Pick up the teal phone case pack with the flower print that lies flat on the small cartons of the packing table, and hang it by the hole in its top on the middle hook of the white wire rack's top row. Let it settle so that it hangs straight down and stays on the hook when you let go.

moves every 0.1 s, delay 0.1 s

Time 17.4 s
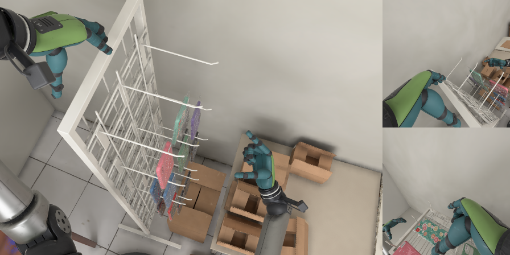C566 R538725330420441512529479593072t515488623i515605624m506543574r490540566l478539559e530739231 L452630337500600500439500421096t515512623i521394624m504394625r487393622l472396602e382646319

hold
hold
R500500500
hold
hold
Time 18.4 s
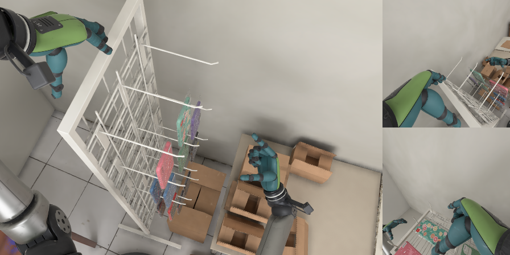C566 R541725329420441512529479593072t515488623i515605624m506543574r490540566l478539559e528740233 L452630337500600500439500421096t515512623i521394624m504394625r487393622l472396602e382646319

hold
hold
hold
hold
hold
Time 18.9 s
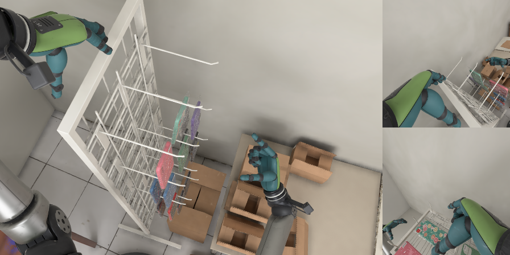C566 R541725329420441512529479593072t515488623i515605624m506543574r490540566l478539559e528740233 L452630337500600500439500421096t515512623i521394624m504394625r487393622l472396602e382646319

hold
hold
hold
hold
hold
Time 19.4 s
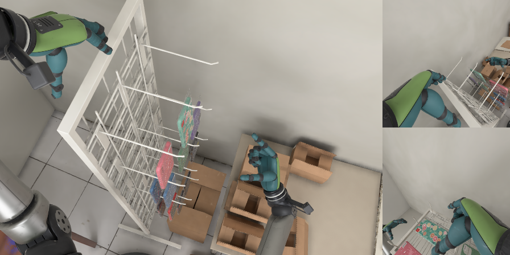C566 R541725329420441512529479593072t515488623i515605624m506543574r490540566l478539559e528740233 L452630337500600500439500421096t515512623i521394624m504394625r487393622l472396602e382646319

hold
hold
hold
hold
hold
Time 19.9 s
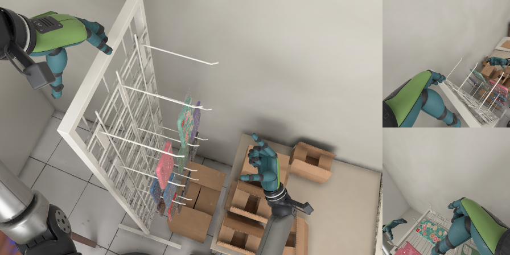C566 R541725329420441512529479593072t515488623i515605624m506543574r490540566l478539559e528740233 L452630337500600500439500421096t515512623i521394624m504394625r487393622l472396602e382646319

hold
hold
hold
hold
hold
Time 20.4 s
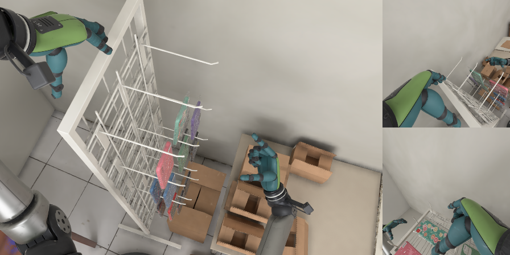C566 R541725329420441512529479593072t515488623i515605624m506543574r490540566l478539559e528740233 L452630337500600500439500421096t515512623i521394624m504394625r487393622l472396602e382646319

hold
hold
hold
hold
hold
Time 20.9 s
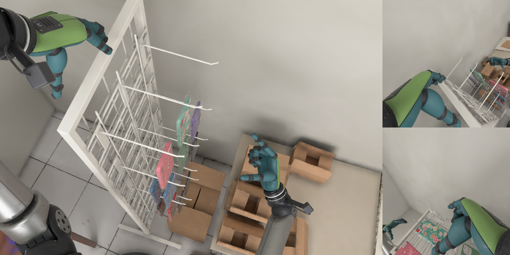C566 R541725329420441512529479593072t515488623i515605624m506543574r490540566l478539559e528740233 L452630337500600500439500421096t515512623i521394624m504394625r487393622l472396602e382646319

hold
hold
hold
hold
hold
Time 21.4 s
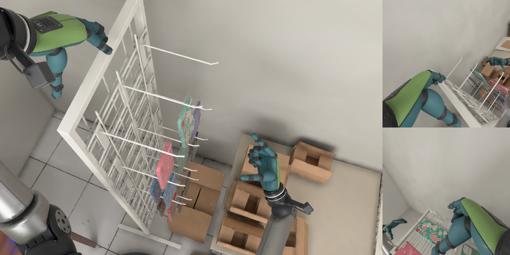C566 R541725329420441512529479593072t515488623i515605624m506543574r490540566l478539559e528740233 L452630337500600500439500421096t515512623i521394624m504394625r487393622l472396602e382646319

hold
hold
hold
hold
hold
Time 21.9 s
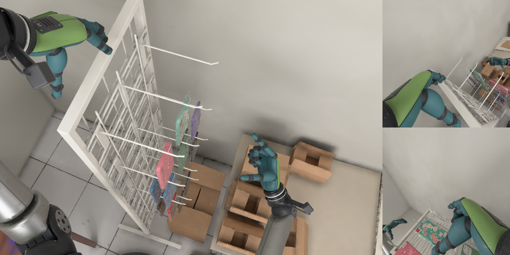C566 R541725329420441512529479593072t515488623i515605624m506543574r490540566l478539559e528740233 L452630337500600500439500421096t515512623i521394624m504394625r487393622l472396602e382646319

hold
hold
hold
hold
hold
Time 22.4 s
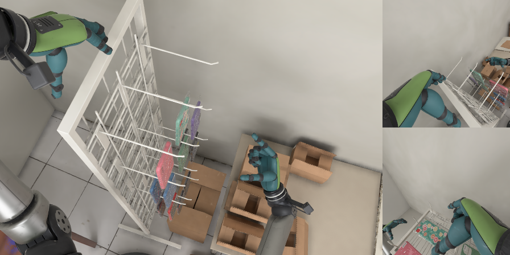C566 R541725329420441512529479593072t515488623i515605624m506543574r490540566l478539559e528740233 L452630337500600500439500421096t515512623i521394624m504394625r487393622l472396602e382646319

hold
hold
hold
hold
hold
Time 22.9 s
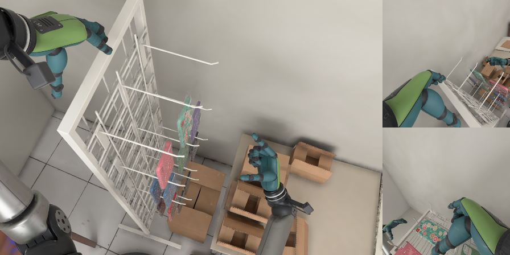C566 R541725329420441512529479593072t515488623i515605624m506543574r490540566l478539559e528740233 L452630337500600500439500421096t515512623i521394624m504394625r487393622l472396602e382646319

hold
hold
hold
hold
hold
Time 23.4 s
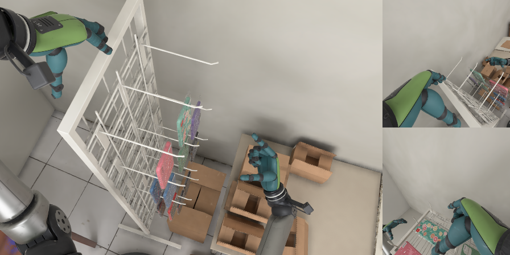C566 R541725329420441512529479593072t515488623i515605624m506543574r490540566l478539559e528740233 L452630337500600500439500421096t515512623i521394624m504394625r487393622l472396602e382646319

hold
hold
hold
hold
hold
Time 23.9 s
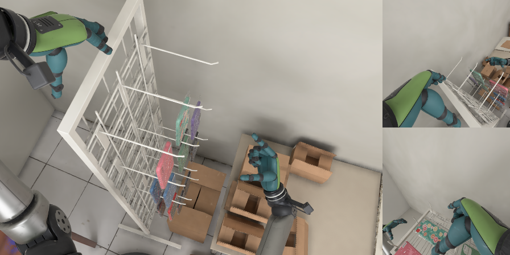C566 R541725329420441512529479593072t515488623i515605624m506543574r490540566l478539559e528740233 L452630337500600500439500421096t515512623i521394624m504394625r487393622l472396602e382646319

hold
hold
hold
hold
hold
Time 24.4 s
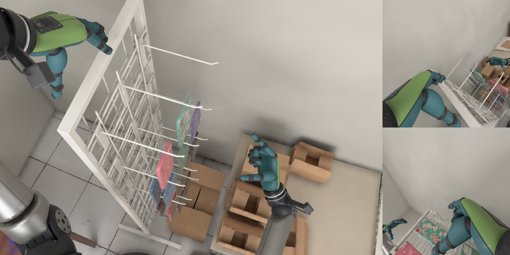C566 R541725329420441512529479593072t515488623i515605624m506543574r490540566l478539559e528740233 L452630337500600500439500421096t515512623i521394624m504394625r487393622l472396602e382646319

hold
hold
hold
hold
hold
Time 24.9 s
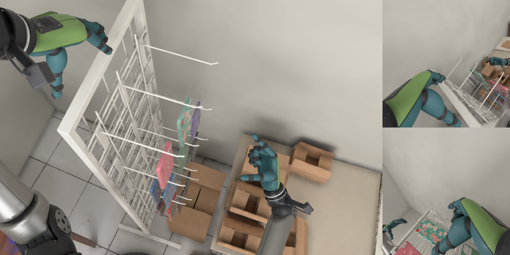C566 R541725329420441512529479593072t515488623i515605624m506543574r490540566l478539559e528740233 L452630337500600500439500421096t515512623i521394624m504394625r487393622l472396602e382646319

hold
hold
hold
hold
hold
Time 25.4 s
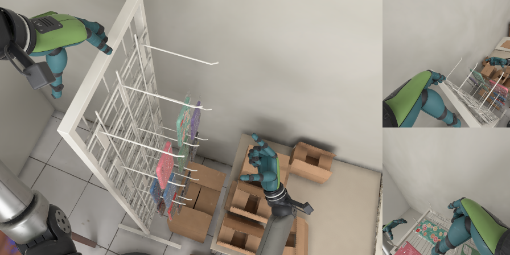C566 R541725329420441512529479593072t515488623i515605624m506543574r490540566l478539559e528740233 L452630337500600500439500421096t515512623i521394624m504394625r487393622l472396602e382646319

hold
hold
hold
hold
hold
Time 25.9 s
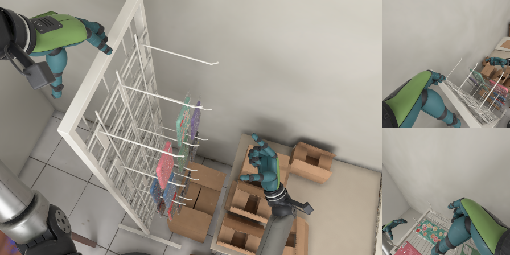C566 R541725329420441512529479593072t515488623i515605624m506543574r490540566l478539559e528740233 L452630337500600500439500421096t515512623i521394624m504394625r487393622l472396602e382646319

hold
hold
hold
hold
hold
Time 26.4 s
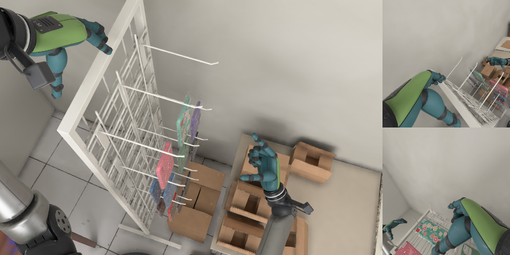C566 R541725329420441512529479593072t515488623i515605624m506543574r490540566l478539559e528740233 L452630337500600500439500421096t515512623i521394624m504394625r487393622l472396602e382646319

hold
hold
hold
